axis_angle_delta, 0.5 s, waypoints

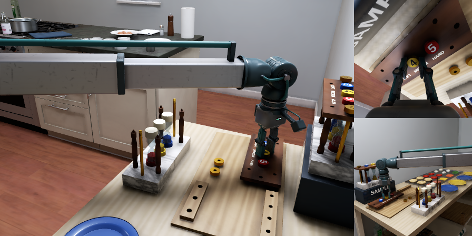R 871 538 49, 0 0 -100, -59 -81 0, 26. Base. Camera 936 -220 488, -37 82 -43, 91 42 1

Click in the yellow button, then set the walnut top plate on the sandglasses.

position: -7.4 -3.6 13.1; rotation: 0.91 0.42 0.00 0.5; gripper: 1.5
